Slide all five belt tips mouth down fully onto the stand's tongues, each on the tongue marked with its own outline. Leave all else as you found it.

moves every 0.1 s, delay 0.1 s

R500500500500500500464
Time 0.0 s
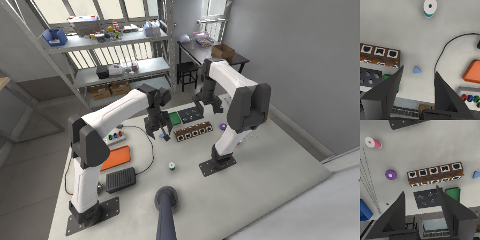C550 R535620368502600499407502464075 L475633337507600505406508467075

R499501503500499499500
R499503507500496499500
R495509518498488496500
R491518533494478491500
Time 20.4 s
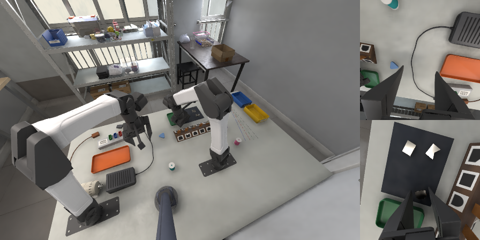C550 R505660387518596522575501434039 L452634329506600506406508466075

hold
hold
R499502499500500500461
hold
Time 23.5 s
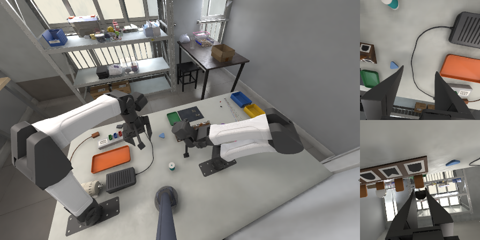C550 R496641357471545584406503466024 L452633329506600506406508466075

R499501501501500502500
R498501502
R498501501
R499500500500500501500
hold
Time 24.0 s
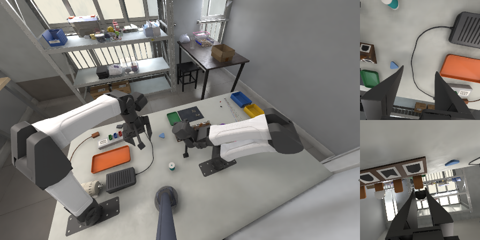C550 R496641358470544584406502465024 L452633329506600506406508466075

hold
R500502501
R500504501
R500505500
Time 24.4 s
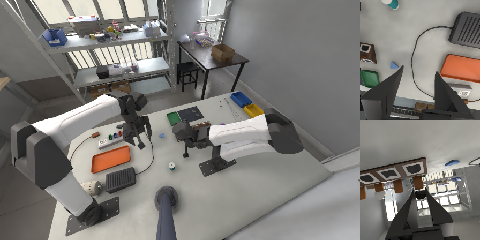C550 R496642358470544584406501465024 L452633329506600506406508466075

R500506500
hold
hold
hold
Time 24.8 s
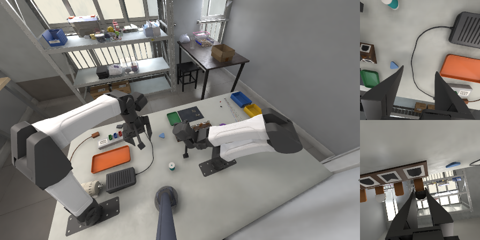C550 R496643358470544585406501466024 L452633329506600506406508466075

R500501500500500500510
R500500500498500499507
R499500500491500496500
R499499499485500494500
R500500499487500495500
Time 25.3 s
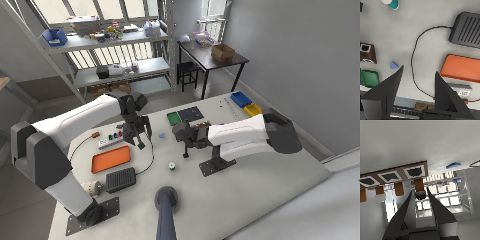C550 R496643358471548583406502466031 L452633329506600506406508466075

hold
R502501499497500499500
hold
hold
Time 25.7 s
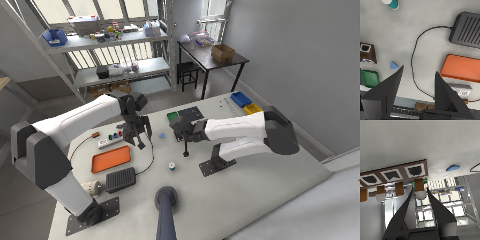C550 R496643358473558577406502465031 L452633329506600506406508466075

hold
R499500500500500501469
hold
hold
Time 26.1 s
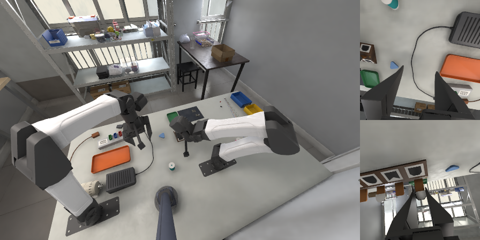C550 R496643358473558576406502465024 L452633329506600506406508466075

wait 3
R499500500505500503500
R499501500510500504500
R500503501509501504500
R499505501
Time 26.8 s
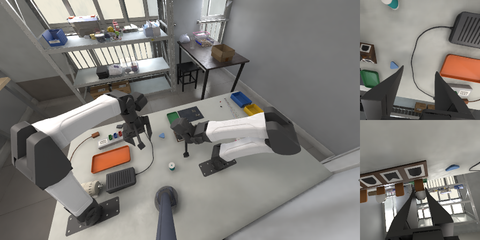C550 R496643358471553580406501465024 L452633329506600506406508466075

R499506501
R499506501
R499505501
hold
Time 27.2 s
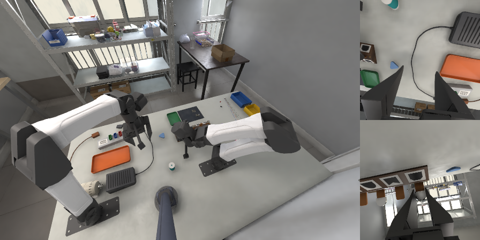C550 R496645358471550582406502466024 L452633329506600506406508466075

hold
R499501500500500501515
R499500500
hold
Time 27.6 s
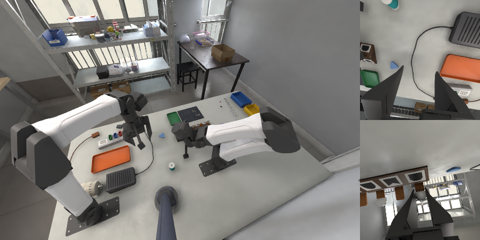C550 R496646358471549582406502466037 L452633329506600506406508466075

R499500500
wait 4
R498497500
R498493500
R498487502499500499500
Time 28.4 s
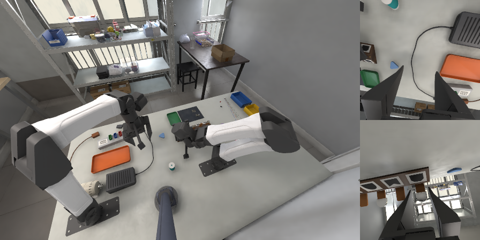C550 R496645358471549582406502466039 L452633329506600506406508466075

R498482506497501496500
R498480516493502490500
R497482526488504485500
R499487535483505482500
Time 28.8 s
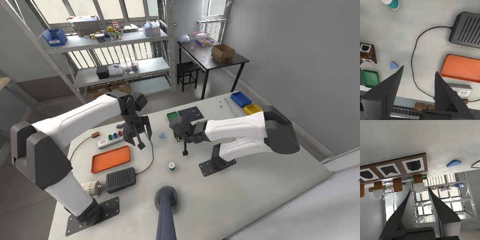C550 R495639362477556580406507468039 L452633329506600506406508466075

R502493542479506481500
R508500546476507483500
R513505548474507485500
R519509549472508488500
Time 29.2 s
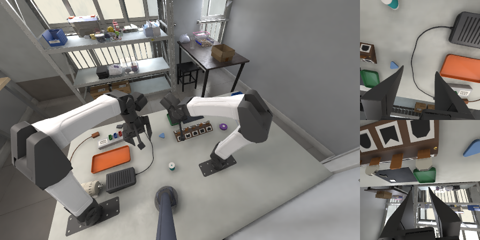C550 R495637377495576565406518472039 L452633329506600506406508466075

R524512549471509492500
R532517547470510496500
R537520543469510499500
R543523538470511502500
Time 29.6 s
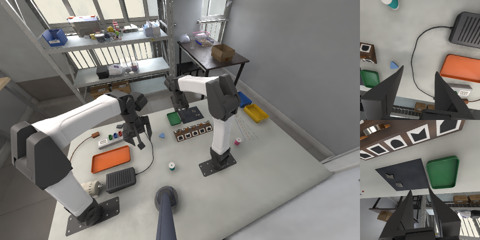C550 R502642397510594533405518476039 L452633329506600506406508466075

R545524532472512505500
R541523523477511506500
R532521515483509506500
R520515508490505504500
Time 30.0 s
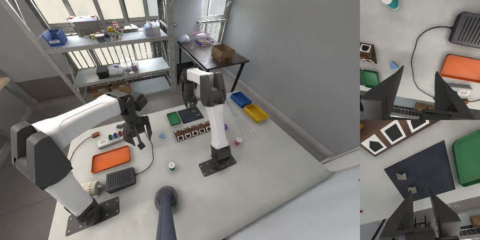C550 R520653411505600495401505487039 L452633329506600506406508466075

R510508504495502502500
R503503501
hold
R500501500
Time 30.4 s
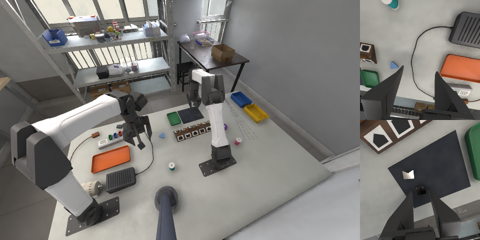C550 R524656413503599489401501490039 L452633329506600506406508466075

hold
hold
R500502500
R500504500
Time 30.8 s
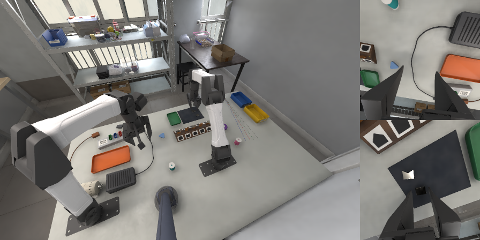C550 R524656413503599489401501490039 L452633329506600506406508466075

R499507499500499501500
R499509499
R499508500
R500505501
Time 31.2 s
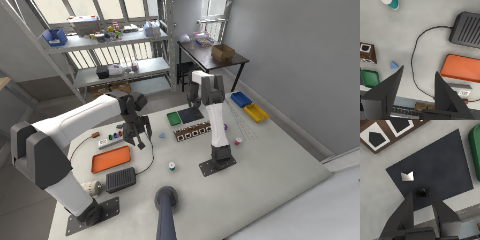C550 R524659413502599489401501489039 L452633329506600506406508466075

hold
hold
R499502499499499500461
hold
R500502500
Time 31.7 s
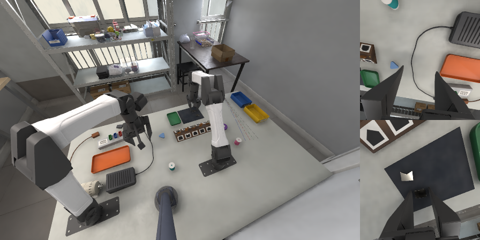C550 R524659413502599489401501489025 L452633329506600506406508466075

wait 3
R499500500500501500500
R499498500500503500500
R499496500500514500500
R497495500500527500500
